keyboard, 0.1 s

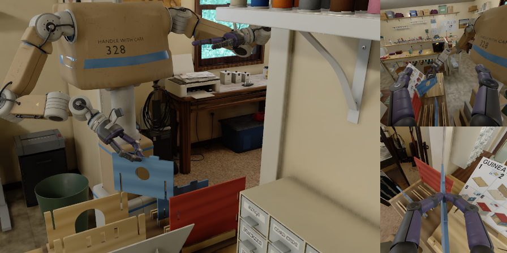R -153 470 1001, 77 54 -34, -38 -3 -92, 0, tips 0 -7 145, 0 8 146. L 51 176 1267, -90 13 -41, -41 5 91, 126, tips 0 75 146, 0 -74 147. Base. Camera 777, 0 35 94, 100 0 0

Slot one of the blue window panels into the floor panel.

R> a5 e4
